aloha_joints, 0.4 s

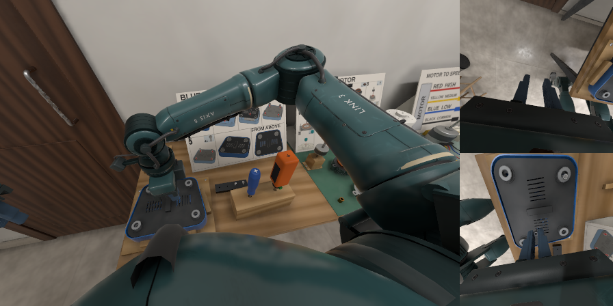R joints 99 7 -103 102 -83 77 7, 358 46 118, 0 0 -100, 100 -6 0, 8. L joints 118 78 -121 108 94 -85 -158, 399 402 145, 0 1 -100, -12 -99 -1, 27. Torso joints 352. Base. Head -19 46. Camera 105 -27 501, 66 -23 -72, -33 -94 0
[2.065, 1.355, -2.113, 1.893, 1.643, -1.490, -2.760, 0.25, 1.732, 0.123, -1.793, 1.786, -1.451, 1.338, 0.115, 0.07, 0.352, 0.000, 0.000, 0.000, -0.338, 0.799]

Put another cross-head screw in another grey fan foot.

[2.065, 1.356, -2.113, 1.893, 1.644, -1.490, -2.760, 0.25, 1.712, -0.176, -1.752, 1.537, -1.426, 1.374, 0.171, 0.00, 0.352, 0.000, 0.000, 0.000, -0.336, 0.798]
